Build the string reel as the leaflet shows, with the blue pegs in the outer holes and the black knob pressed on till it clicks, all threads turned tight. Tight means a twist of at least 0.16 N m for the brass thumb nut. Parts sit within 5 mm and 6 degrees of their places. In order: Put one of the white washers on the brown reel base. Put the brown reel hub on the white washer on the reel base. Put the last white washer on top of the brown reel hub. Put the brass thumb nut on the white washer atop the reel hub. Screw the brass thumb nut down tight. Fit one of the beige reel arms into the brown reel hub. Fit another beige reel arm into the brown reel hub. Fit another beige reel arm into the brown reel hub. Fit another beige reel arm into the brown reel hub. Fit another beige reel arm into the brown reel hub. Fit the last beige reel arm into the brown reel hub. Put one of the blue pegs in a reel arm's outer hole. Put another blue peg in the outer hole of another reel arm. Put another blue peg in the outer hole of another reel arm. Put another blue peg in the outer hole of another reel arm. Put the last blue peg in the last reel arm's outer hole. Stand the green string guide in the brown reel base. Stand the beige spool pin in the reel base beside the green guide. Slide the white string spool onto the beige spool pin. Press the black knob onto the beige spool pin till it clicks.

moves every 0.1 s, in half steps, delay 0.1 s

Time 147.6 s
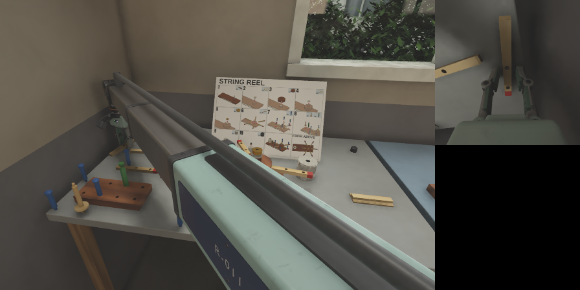C530 R403618470500600500408500538033e416559449

hold
hold
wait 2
R500484500
R506466500
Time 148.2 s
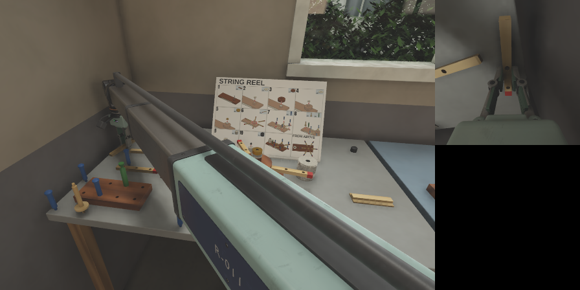C530 R403618470500600500408500538015e416559449

R529444494
R563430490500502500500
R604426484500504500500
R632432480499506501500
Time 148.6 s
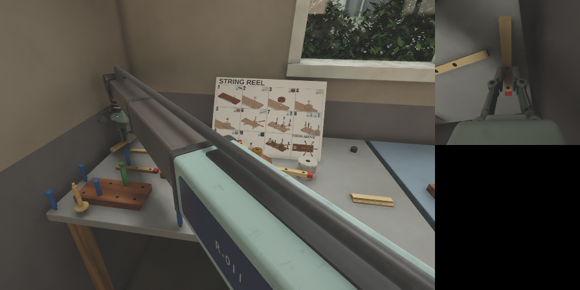C530 R409609470500600501408500539015e424550447

R650444472499506499500
R656454466499508499500
R658462457499512499500
R659466453500514500500
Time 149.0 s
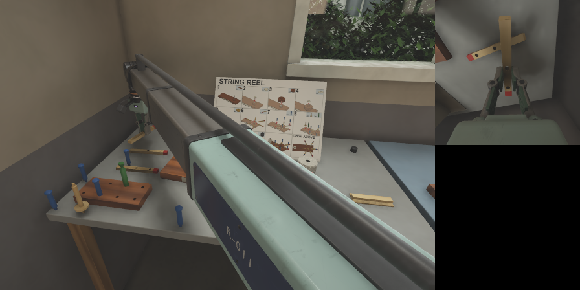C530 R429600466500600500409500542015e440544443

R659468447500514500500
R659470444500514500500
R657472443499516499500
R657474446499516499500
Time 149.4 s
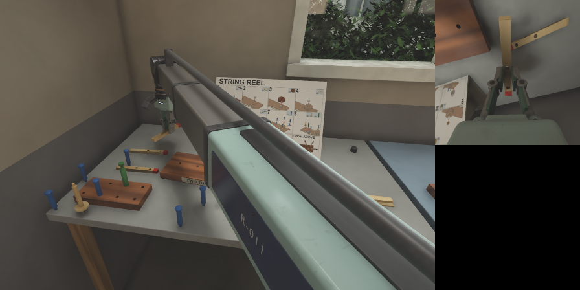C530 R455595458500600500413499549015e464539434

R659474450499516499500
R659476456500516500500
R663476464500516500500
R664478471501514499500
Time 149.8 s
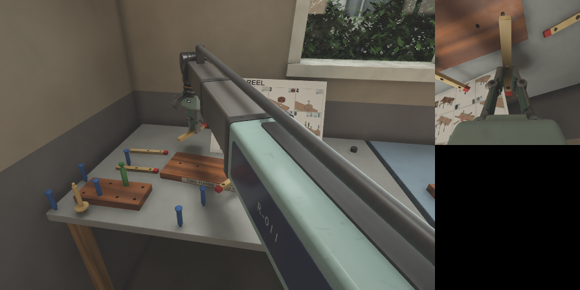C530 R481591449499600500417500556015e488535425

R667480477500514497500
R666482481500514497500
R668484482500516500500
R668484485500516500500
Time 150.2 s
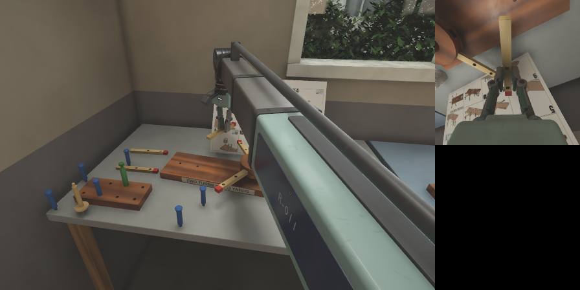C530 R511587445500600500423500564015e517532420

R668490482500514500500
R666498481499512499500
R657522476499510499500
R643546473499508499500
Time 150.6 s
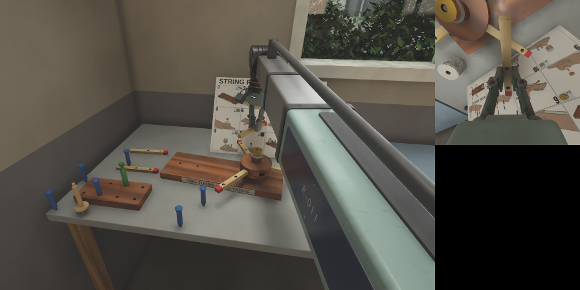C530 R535586442499600500428499569015e535531417

R606574472501506499500
R567588474501504499500
R530580479
R509560484
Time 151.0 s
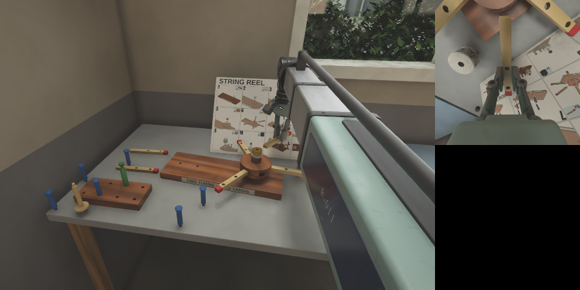C530 R554595438499600500431500572015e552539413

R501532490
hold
hold
R499502499
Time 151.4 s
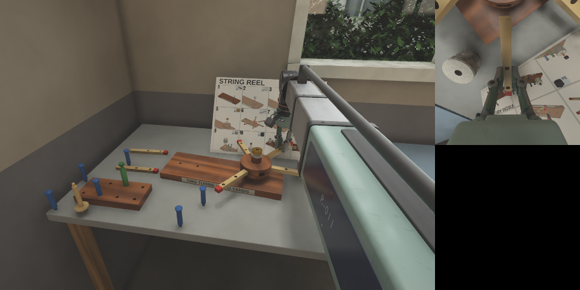C530 R556603436500600500431500572015e553546411

hold
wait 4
R499500499
R497500494500502500500
R494500492
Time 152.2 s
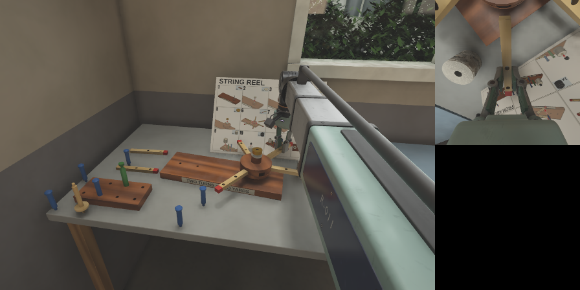C530 R555603436500600500431500572015e553546411

R492500490
R491500489
R490500491
R490500491
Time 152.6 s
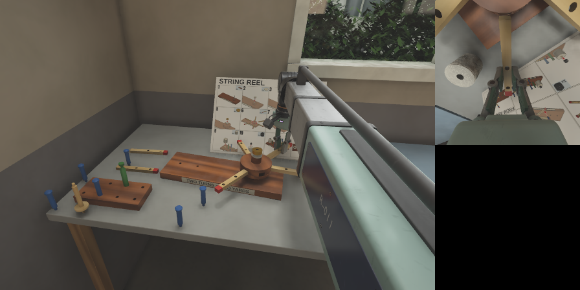C530 R554603434500600500431500573015e552546410

R490500491
R490500491
R488500489
R488500489
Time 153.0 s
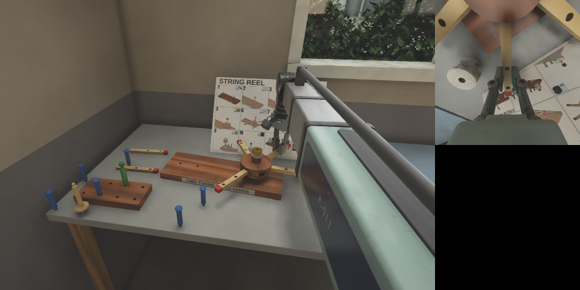C530 R552603432500600500431500573015e550546408

R488500489
R490500491
R488500492
R488500492500498500500
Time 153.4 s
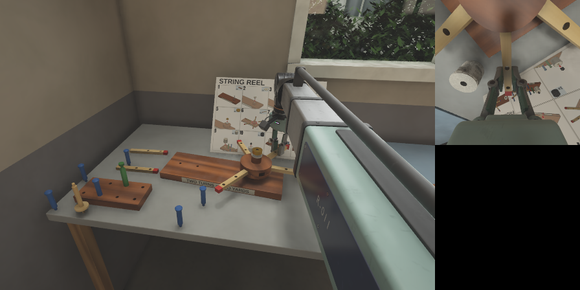C530 R551603431500600500431500573015e548546406

R487500491
R488500489
R488500489
R491500492
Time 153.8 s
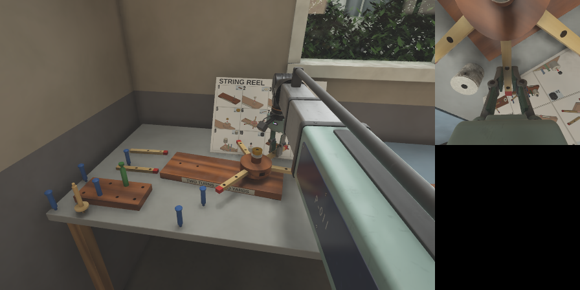C530 R549603430500600500431500572015e547546405

hold
hold
R499500499500500500512
hold
hold
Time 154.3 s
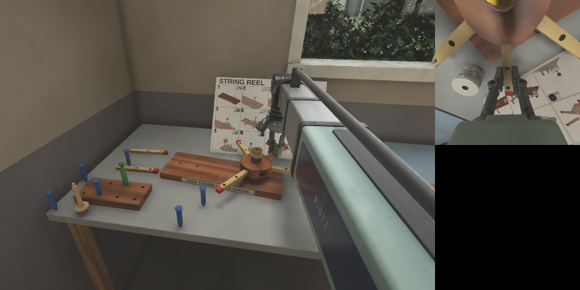C530 R548603429500600500431500572015e546546404

hold
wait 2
R501496499
R501484499
R499464499
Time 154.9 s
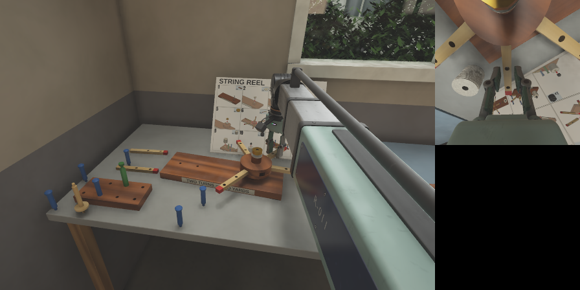C530 R548603429500600500431500572028e546546404

R489440503
R471424508500502500500
R430434517500506500500
R387458527500512500503
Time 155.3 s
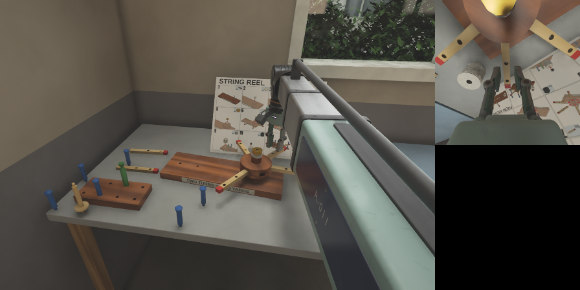C530 R546595429500600500431500572028e544539404

R351486532500520500500
R336508537499528501500
R332520539499534501500
R332526539499540501500
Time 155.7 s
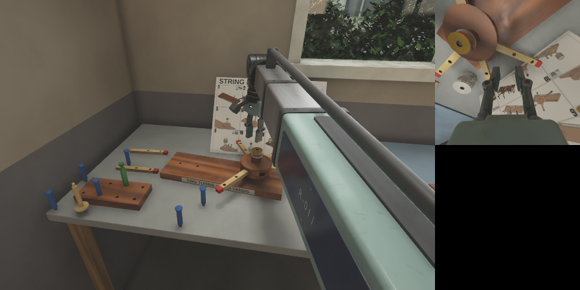C530 R526590434500600500438500578031e527535409

R330528538500542500500
R330530538500544500500
R330530538501546501500
R332532539501546501500
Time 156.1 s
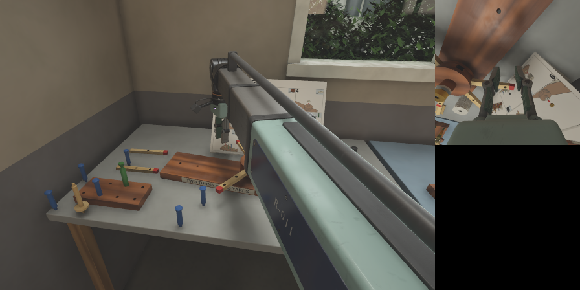C530 R499595440501600500457501590031e503539416

R332532539501546501500
R332532539500544500500
R332532539500544500500
R332530539500542500500
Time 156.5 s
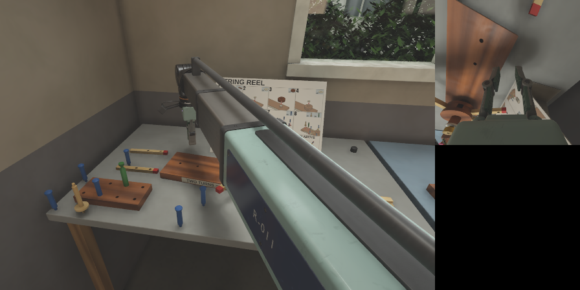C530 R471600446501600500482500598031e479543423

R333532538500538503500
R335530536500534503500
R347528534500524503500
R365524529500516500500
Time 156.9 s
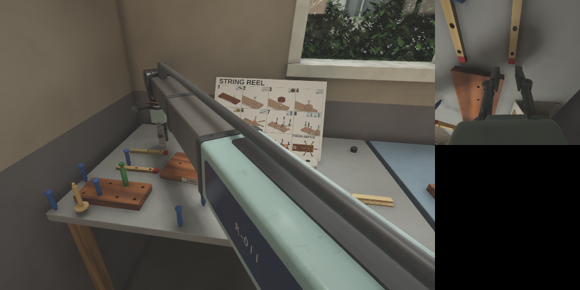C530 R444605453500600500504500600031e454548430

R399518522500508500500
R431514516
R462508509
hold
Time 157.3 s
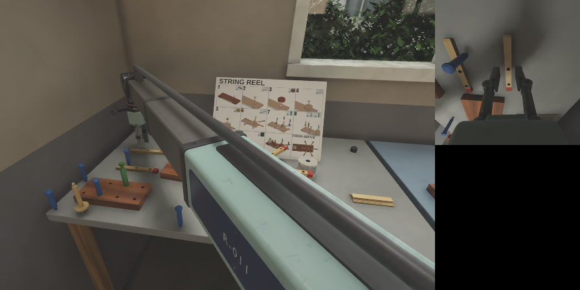C530 R425609457501600500511500599031e436551435

hold
hold
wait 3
R500510500
R500520500
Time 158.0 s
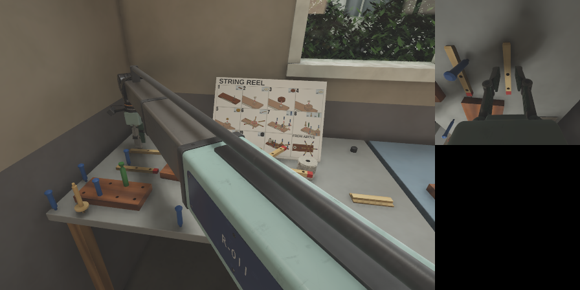C530 R423609457500600500511500599031e435551435

R500534500
R500542500
R500540500
R500532500
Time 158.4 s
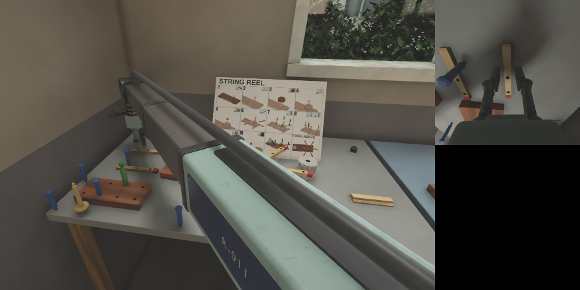C530 R423613457500600500511500599031e435555435

hold
hold
hold
R500500500500500500478
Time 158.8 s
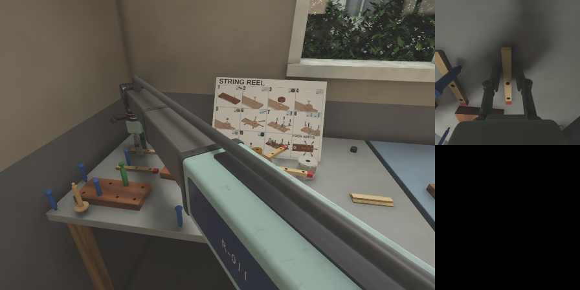C530 R423617457500600500511500599031e435559435

hold
hold
hold
hold
